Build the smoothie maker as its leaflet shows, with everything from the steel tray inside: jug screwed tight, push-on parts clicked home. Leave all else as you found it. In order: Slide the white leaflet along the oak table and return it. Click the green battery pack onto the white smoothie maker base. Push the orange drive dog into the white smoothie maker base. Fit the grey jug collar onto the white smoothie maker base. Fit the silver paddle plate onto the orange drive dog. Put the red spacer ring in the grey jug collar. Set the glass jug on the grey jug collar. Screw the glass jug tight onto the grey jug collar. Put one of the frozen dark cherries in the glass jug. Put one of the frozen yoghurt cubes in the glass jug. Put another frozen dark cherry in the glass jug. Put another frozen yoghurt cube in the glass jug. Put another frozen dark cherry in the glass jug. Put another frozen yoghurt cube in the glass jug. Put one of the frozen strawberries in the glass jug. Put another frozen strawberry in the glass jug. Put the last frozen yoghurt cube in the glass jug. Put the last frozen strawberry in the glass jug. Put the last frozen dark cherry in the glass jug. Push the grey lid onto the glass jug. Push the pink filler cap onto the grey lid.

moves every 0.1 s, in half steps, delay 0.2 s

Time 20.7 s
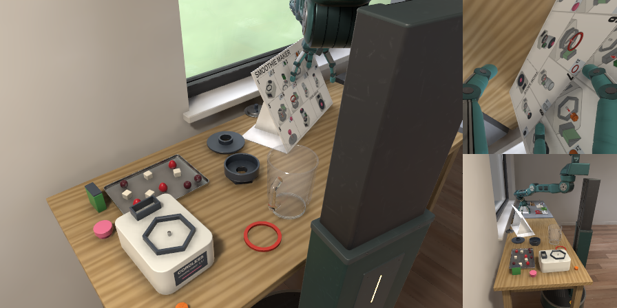C537 R572640560498600501417498556145t500419652i570540652m431540652e554561507

R500484500e498486499
R500466500e498470499
R500452500e498454499
R499450497e499448502
R500452500e500450500
R500462500e500464500
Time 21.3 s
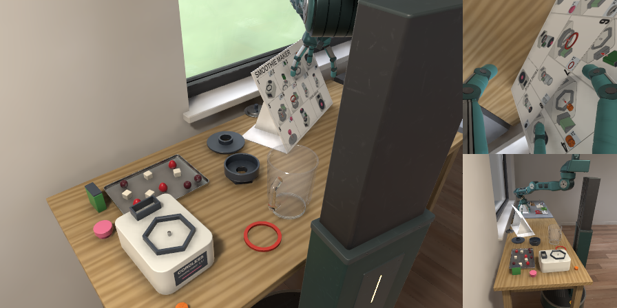C537 R572635560498600501417498556145t500419652i570540652m431540652e554555507

R500480500
R500494500
hold
hold
hold
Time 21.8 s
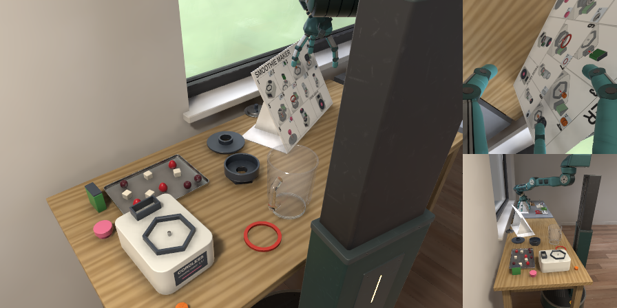C537 R572626560498600501417498556145t500419652i570540652m431540652e554547507

R500496500498498499500
R497492501499496497500t500503500i498499500m503498500
R496486505497494497500t500504501i495497502m506497502
R493476506496492494500t500514503i483490504m517490504
R489472504495488491500t500504500i497498500m504498500e484534497
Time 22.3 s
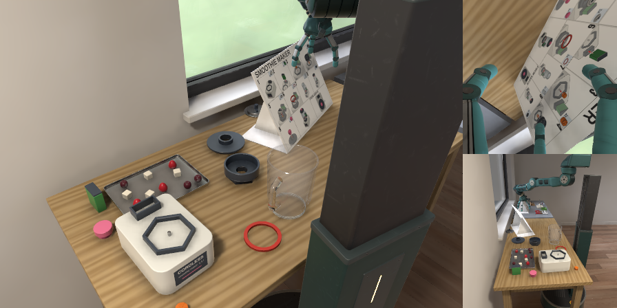C537 R572626560499600501416499555144t500420652i570540653m431540652e553548507

R485462509496484489500t500506499i496498498m503498499e478536496
R481460509497480488500t500504498i497498497m503498497
R473456510496474485500t500507499i494496498m507496498
R462458511496466480500t500508500i491495500m509495500
R453464511497458479500t500509500i490494500m510494500
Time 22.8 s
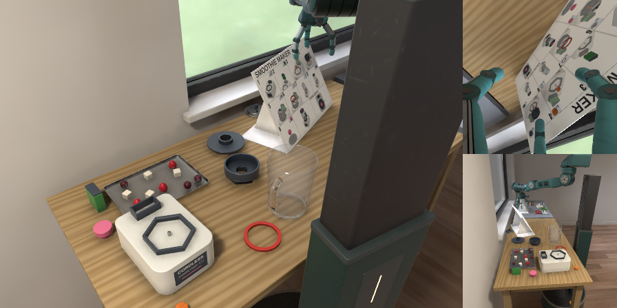C537 R569617563507600498410507544121t500430653i560534653m441534653e548556506

R445476510495454478500t500508500i489494500m511494500
R442486511493454477500t500507500i490494500m510494500
R442494511492454474500t500506500i490494500m510494500
R443498509492454474500t500507500i490494500m510494500
R444506507490454473500t500508500i490494500m510494500
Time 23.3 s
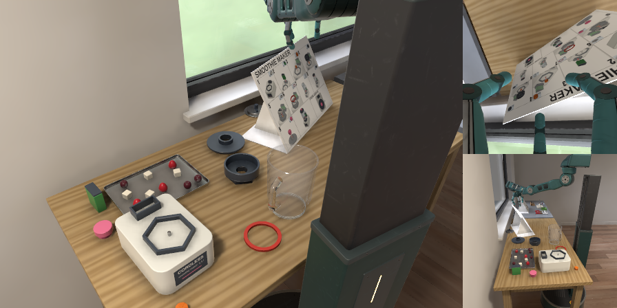C537 R558609565526596500404526508091t500443652i545526652m456525652e535565502

R449512505489454471500t500509500i490494500m510494500
R455518501489458471500t500512500i489494500m509495500
R461520498488464473500t500512500i495497500m504498500
R473520496489472475500t500512500i495497500m504498500
R482520496490478480500t500503499i495497499m504497499
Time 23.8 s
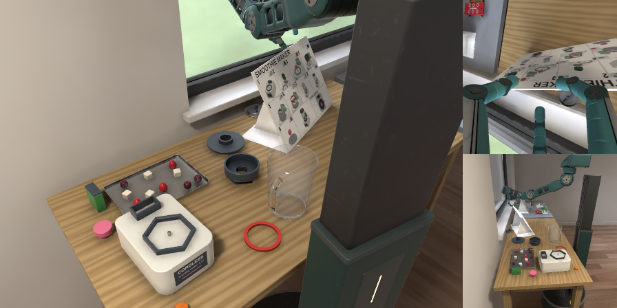C537 R544611567549587506419548467060t500455653i531518653m470517652e523574495

R490514498493486486500t500512496i481489493m519489493
R494508499497492492500t500504500i499500500m501500500
R496504498499496497500t500509498i492495497m508495497
Rt500499502i509505503m491505503
hold
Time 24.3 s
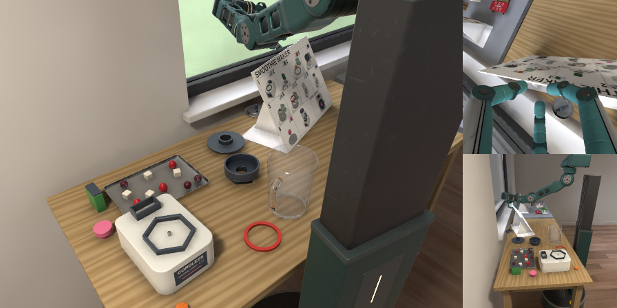C537 R540614567561579510435557450029t500471650i517510649m483510649e519579491

hold
R510494493t500496501i506504501m494504501
R517492488
R520508485
R517524486
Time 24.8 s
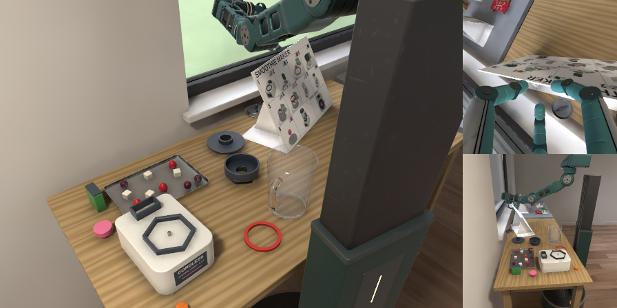C537 R540614566561579510435557449044t500470652i526515652m474515652e519580490

R517536486
R517536488
R512528492
R509520495
R504510495
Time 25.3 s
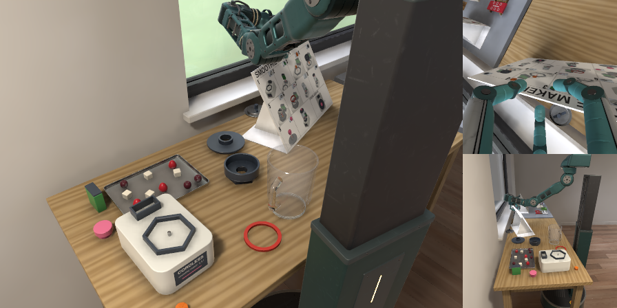C537 R545620562561579510435557449050t500467653i529516652m471517652e522588486

hold
R500500500
hold
hold
Rt500503500i498499500m502499500
Rt500506500i496498500m504498500
